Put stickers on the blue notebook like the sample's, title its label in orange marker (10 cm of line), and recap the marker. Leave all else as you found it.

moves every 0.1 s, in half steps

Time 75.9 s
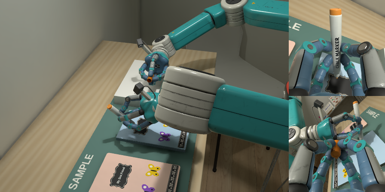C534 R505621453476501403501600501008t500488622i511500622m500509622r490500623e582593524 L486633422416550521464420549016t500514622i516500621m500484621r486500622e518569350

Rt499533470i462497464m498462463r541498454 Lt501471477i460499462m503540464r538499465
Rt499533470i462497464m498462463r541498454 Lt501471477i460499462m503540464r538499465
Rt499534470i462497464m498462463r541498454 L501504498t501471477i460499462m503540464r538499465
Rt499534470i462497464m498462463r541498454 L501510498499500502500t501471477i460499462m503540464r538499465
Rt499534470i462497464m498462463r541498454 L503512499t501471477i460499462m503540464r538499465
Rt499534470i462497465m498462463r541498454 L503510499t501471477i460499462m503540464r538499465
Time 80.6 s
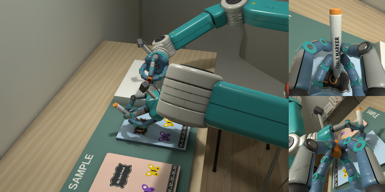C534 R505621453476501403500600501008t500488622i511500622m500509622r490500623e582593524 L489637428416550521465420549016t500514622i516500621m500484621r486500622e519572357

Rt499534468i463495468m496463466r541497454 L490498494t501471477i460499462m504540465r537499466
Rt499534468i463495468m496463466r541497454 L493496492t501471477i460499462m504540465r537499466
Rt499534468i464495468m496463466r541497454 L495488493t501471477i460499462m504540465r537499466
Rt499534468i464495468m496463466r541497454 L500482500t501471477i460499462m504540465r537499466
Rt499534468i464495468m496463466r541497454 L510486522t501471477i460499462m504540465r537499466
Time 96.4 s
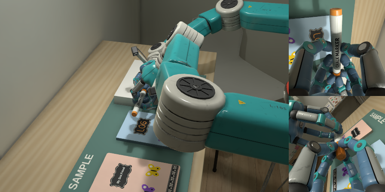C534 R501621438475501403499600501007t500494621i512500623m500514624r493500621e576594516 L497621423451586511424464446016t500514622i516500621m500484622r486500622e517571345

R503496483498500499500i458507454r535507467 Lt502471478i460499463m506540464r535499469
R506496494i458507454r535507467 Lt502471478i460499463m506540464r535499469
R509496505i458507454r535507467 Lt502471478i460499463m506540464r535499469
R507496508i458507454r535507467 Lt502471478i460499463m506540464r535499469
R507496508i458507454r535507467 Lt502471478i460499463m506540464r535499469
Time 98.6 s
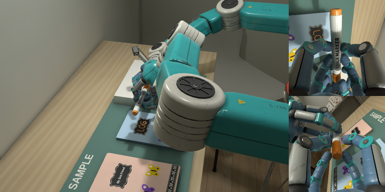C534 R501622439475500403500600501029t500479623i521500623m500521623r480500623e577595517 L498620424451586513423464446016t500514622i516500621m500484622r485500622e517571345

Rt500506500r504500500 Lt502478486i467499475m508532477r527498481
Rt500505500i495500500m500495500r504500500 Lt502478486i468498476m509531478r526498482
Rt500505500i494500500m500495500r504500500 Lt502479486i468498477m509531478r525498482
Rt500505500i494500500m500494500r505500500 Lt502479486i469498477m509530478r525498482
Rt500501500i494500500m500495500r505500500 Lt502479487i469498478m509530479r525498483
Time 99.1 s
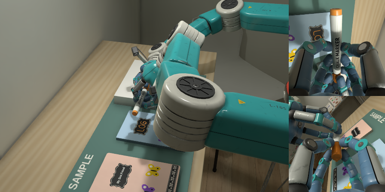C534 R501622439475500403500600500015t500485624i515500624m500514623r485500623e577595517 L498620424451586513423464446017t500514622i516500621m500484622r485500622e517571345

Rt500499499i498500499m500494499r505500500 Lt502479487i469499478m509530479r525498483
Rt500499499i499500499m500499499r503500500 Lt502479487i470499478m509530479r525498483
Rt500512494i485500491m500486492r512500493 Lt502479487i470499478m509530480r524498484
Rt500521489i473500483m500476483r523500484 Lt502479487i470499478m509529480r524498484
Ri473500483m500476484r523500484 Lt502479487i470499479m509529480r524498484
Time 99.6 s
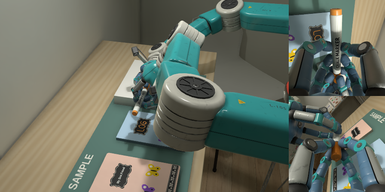C534 R501622439475500403500600501011t500486623i512500623m500510623r489500623e577595517 L498620424451586513423464446017t500514622i516500621m500484622r485500622e517571345

Lt502479487i470499479m509529480r524498484
Lt502479487i470499479m509529480r524498484
Ri475499484 Lt502479487i470499479m509529480r524498484
Ri475499484m500479486 Lt502479487i470499479m509529480r524498484
Lt502479487i470499479m509529480r524498484
R502496497 Lt502479487i470499479m509529480r524498484
R500498488e492498493 Lt502479487i470499479m509529480r524498484
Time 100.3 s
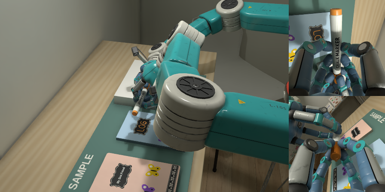C534 R501622439475500403500600500009t500487623i511500623m500509622r489500622e577595517 L498620424451586513423464446017t500514622i516500621m500484622r485500622e517571345

R498498480i475499483r522499485e488498488 Lt502479487i470499479m509529480r524498484
R497496477t500520488i474499482m500477485r523499484e489500487 Lt502479487i470499479m509529480r524499484
R498494476t500522486i471499479m500475482r526499481 Lt502479487i470499479m509529480r524499484
Rt500524484i469499475m500472479r528499478 Lt502479487i470499479m509529480r524499484
R502498485t500525483i468499474m500471478r529499477 Lt502479487i470499478m509529480r524499484
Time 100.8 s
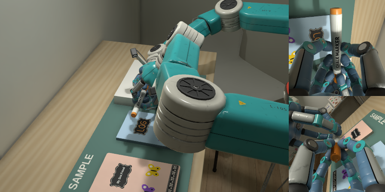C534 R500622436475501403500600501009t500487623i511500623m500509622r489500622e575595515 L497620423451586512424464446017t500514622i516500622m500484622r485500622e517571345

R505496499i468499474r529498477 Lt502479487i470499479m509529480r524499484
R508496510i468498475r529498477 Lt502479487i470499479m509529480r524499484
R508496514i468498475r529498477 Lt502479487i470499479m509529480r524499484
R506496513i468498475r529498477 Lt502479487i470499479m509529480r524499484
Rt500520488i474498482m501478485r523498484 Lt502479487i470499479m509529480r524499484
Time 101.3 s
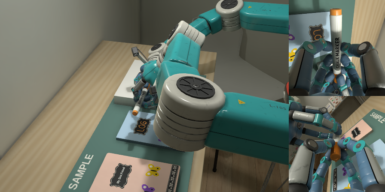C534 R501622438475500403500600500009t500487623i511500623m500509622r489500622e577595517 L498620425451586513423465447017t500514622i516500622m500484622r485500622e517571346

Rt500521487i473498481m501477484r524498483 Lt502479487i470499479m509529480r524499484
Rt500524485i470498478m501474481r527498480 Lt502479487i470499479m509529480r524499484
Rt500526482i468498474m501471477r530498476 Lt502479487i470499479m509529480r524499484
Rt500520488i474498482m501477485r524498484 Lt502479487i470499479m509529480r524499484
R502498501t500507497i490499496m500492496r509499496 Lt502479487i470499479m509529480r524499484
R501498498t500499500i501500500m500501500r499500500 Lt502479487i470499479m509529480r524499484
R502498497t500498500i502500500m500502500r498500500 Lt502479487i470499479m509529480r524499484
Rt500497499i503500499m500503499r497500499 Lt502479487i470499479m509529480r524499484
Rt500496499i503500499m500504499r496500499 Lt502479487i470499479m509529480r524499484
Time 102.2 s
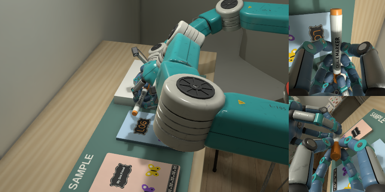C534 R501622438475500403500600500014t500484624i514500624m500511623r487500623e576595517 L498620424451586513423464446017t500514622i516500622m500484622r485500622e517571345

R502496501t500490499i511500499m500512500r490500500 Lt502479487i470499479m509529480r524499484
R501496503t500493500 Lt502479487i470499479m509529480r524499484
R503496511i508500500 Lt502479486i470499479m509529480r524499484
R515496541r496500501 Lt502479486i470499479m509529480r524499484
R528492572e534484541 L503498499498502499500t502479486i470499479m509529480r524499484
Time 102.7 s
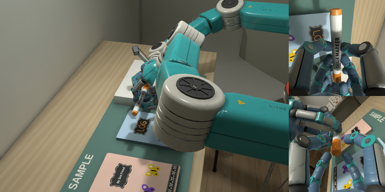C534 R502622442475501403500600501034t500476623i524500623m500522623r478500623e578594519 L498620424451586513423465446017t500514622i516500622m500484622r485500622e517571345

R546484580e548474553 L504504493495514497500t502479487i470499479m509529480r524499484
R561476570 L504510486491528495500t502479487i470499479m509529480r524499484
R568472563 L503514483490534494500t502479487i470499479m509529480r524499484
R568472563 L505516484490536494500t502479486i470499479m509529480r524499484
R569472564 L505516484490536494500t502479486i470499479m509529480r524499484
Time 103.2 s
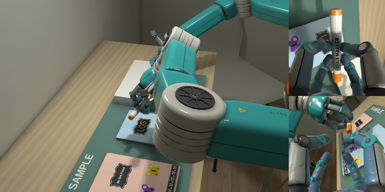C534 R517616462475501403500600501034t500476623i524500623m500523623r477500623e594587534 L498624421459590517412465469017t500514622i516500622m500484622r485500622e516573340

R563474558e562470536 L503514483489534496500t502479486i470499479m509529480r524499484
R540482535 L503514483487534495500t502479486i470499479m509529480r524499484
R514490513 L502516485488534493500t502479486i470499479m509529480r524499484
L500516484490534494500t502479486i470499479m509529480r524499484
R501498498 L503514483490534494500t502479486i470499479m509529480r524499484
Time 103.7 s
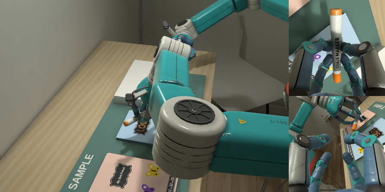C534 R526613470475501403500600501034t500476623i524500623m500523623r477500623e603583539 L499628418468593518405468499017t500514622i516500622m500484622r485500622e516575335

L505514484488534493500t502479486i470499479m509529480r524499484e501500491
L502514485488534493500t502479486i470499479m509529480r524499484
L502514485489536496500t502479486i470499479m509529480r524499484
L503516483489536496500t502479486i470499479m509529480r524499484
L503516483490534494500t502479486i470499479m509529480r524499484
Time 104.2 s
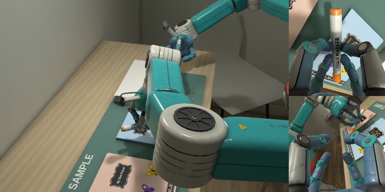C534 R526613470475501403500600501034t500476623i524500623m500523623r477500623e603583539 L499634413480597516410476537017t500514622i516500622m500484622r485500622e516576333

L505516484488534493500t502479486i470499479m509529480r524499484
L504514486487534495500t502479486i470499479m509529480r524499484
L504514486489534496500t502479486i470499479m509529480r524499484
L502514485490534494500t502479486i470499479m509529480r524499484
L502516485488534493500t502479486i470499479m509529480r524499484
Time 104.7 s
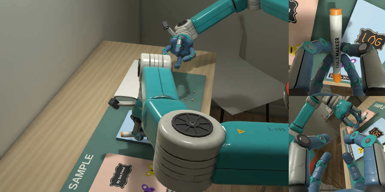C534 R526613470475501403500600501034t500476623i524500623m500523623r477500623e603583539 L500639409490599510426486565017t500514622i516500622m500484622r485500622e516579332

L504516486488536493500t502479486i470499479m509529480r524499484
L504516486489534496500t502479486i470499479m509529480r524499484
L504518486490530497500t502479486i470499479m509529480r524499484
L502520489491524495500t502479486i470499479m509529480r524499484
L501526494495514497500t502479486i470499479m509529480r524499484
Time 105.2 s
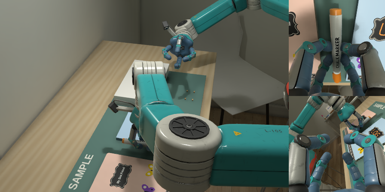C534 R526613470475501403500600501034t500476623i524500623m500523623r477500623e603583539 L500644405497600501447498585017t500514622i516500622m500484622r485500622e515582334

L502530497t502479486i470499479m509529480r524499484
L504524498t502479486i470499479m509529480r524499484
L503512499t502479486i470499479m509529480r524499484
Lt502479486i470499479m509529480r524499484
Lt502479486i470499479m509529480r524499484
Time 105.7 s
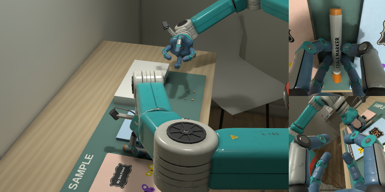C534 R526613470475501403500600501034t500476623i524500623m500523623r477500623e603583539 L501650405498600500449498586017t500514622i516500622m500484622r485500622e515585334

Lt502479486i470499479m509529480r524499484
Lt502479486i470499479m509529480r524499484
Lt502483490i476499485m504524485r519499488
Lt501494497i491500496m503508496r507500497
Lt500501500i501500500m500499500r499500500
Lt500502500i502500500m500498500r498500500
L501500498t500503500i503500500m500497500r497500500
Lt500504500i503500500m500497500r496500500
Lt500509500i507500500m500492500r492500500
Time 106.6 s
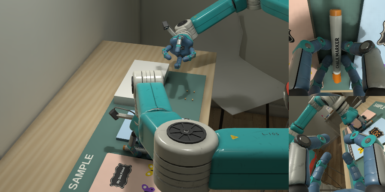C534 R526613470475501403500600501034t500476623i524500623m500523623r477500623e603583539 L501650405498600501449498586024t500518622i520500622m500481622r482500622e515585334

Lt500510501i509500501m500491501r490500501
Lt500510500i506500500m500490501r490500501
Lt500507501i503500501m500492502r491500502
L503498499i501500501m500493502
L503488499t500497499i496500499m500502500r502500500
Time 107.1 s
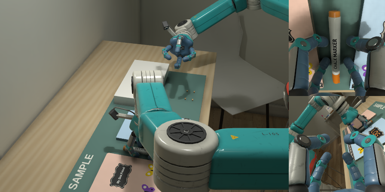C534 R526613470475501403500600501034t500476623i524500623m500523623r477500623e603583539 L500650405498600500449498586042t500529623i527500623m500474622r474500622e515584334

L501476498t500491497i489500496m500510497r510500497
L498456492t500495498i494500497m500507497r507500497
L497442482t500505500i506500500m500495500r495500500
L496428472t500513502i516500503m500485502r485500502
L492418463t500512502i516500503m500485503r485500503
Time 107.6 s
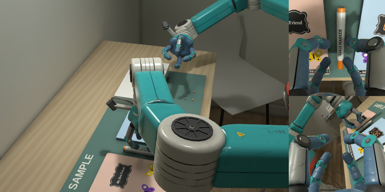C534 R526613470475501403500600501034t500476623i524500623m500523623r477500623e603583539 L500638401498600501449498586043t500529622i526500622m500473622r474500622e516578330

L491414460r490500501
L492418463500502500500
L497448477m500498500
L501480491
hold
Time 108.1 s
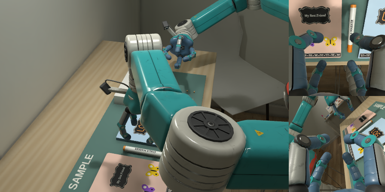C534 R526613470475501403500600501034t500476623i524500623m500523623r477500623e603583539 L498622394498600501450498586059t500536623i537500623m500464623r464500623e518571323

hold
hold
hold
hold
hold
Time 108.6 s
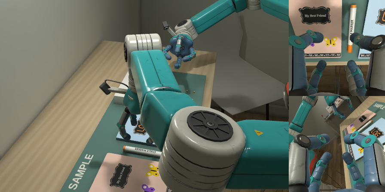C534 R526613470475501403500600501034t500476623i524500623m500523623r477500623e603583539 L498622394498600501450498586060t500536623i537500623m500463623r464500623e518571323

hold
hold
hold
hold
hold
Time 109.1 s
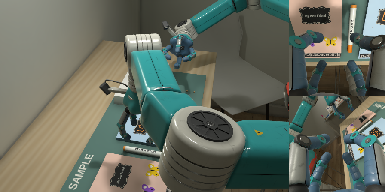C534 R526613470475501403500600501034t500476623i524500623m500523623r477500623e603583539 L498623394498600501450498586060t500536623i537500623m500463623r464500623e518571323

done
